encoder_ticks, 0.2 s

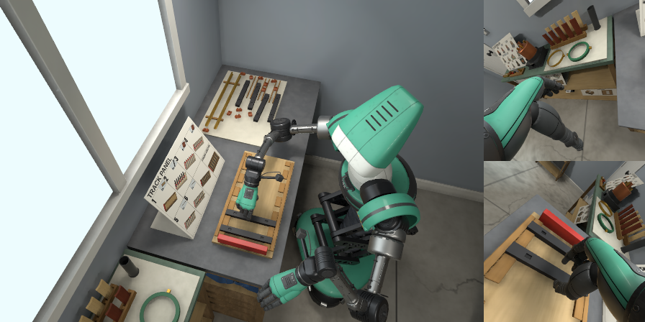R joints 83 27 -59 99 73 -75 -2, 543 32 868, 0 1 -100, 42 91 1, 21, tips 15 22 124, 16 72 125, 6 43 71, -10 41 61, -22 40 56. L joints 65 56 -1 111 55 -113 25, 515 386 1026, 1 -1 -100, -99 -17 -1, 96, tips 15 12 123, 21 -106 124, 4 -106 125, -13 -107 122, -28 -104 102. Torso joints 135. Base. Camera 662 646 2046, -8 -60 -80, -99 14 0
2994,2353,1381,3170,2880,1197,2020,21,15,22,124,16,72,125,6,43,71,-10,41,61,-22,40,56,2787,2683,2031,3308,2679,759,2335,96,15,12,123,21,-106,124,4,-106,125,-13,-107,122,-28,-104,102,135,0,0,2048

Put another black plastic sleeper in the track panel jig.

3001,2418,1421,3237,2899,1160,2069,21,15,21,124,16,72,125,6,43,73,-10,41,63,-22,40,57,2788,2683,2030,3309,2678,758,2336,96,15,12,123,21,-106,124,4,-106,125,-13,-107,122,-28,-104,102,135,0,0,2048
